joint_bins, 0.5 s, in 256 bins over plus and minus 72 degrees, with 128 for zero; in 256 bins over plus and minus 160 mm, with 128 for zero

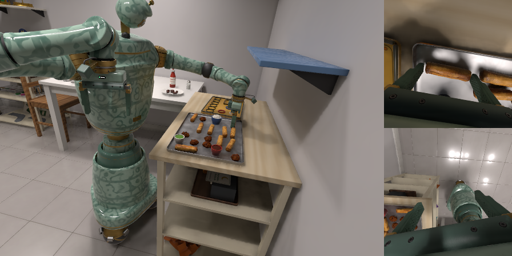R joints 133 78 -98 131 -116 128 -116, 363 -326 220, 0 0 -100, -82 -58 0, 110. L joints 87 43 -79 79 -135 107 15, 588 296 29, -1 0 -100, 25 -97 0, 100. Torso joints 235. Base. Camera 852 -699 460, -42 80 -44, 86 50 8

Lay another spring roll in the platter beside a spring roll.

128 128 128 128 128 128 128 255 127 127 128 127 128 127 128 213 128 128 128 128
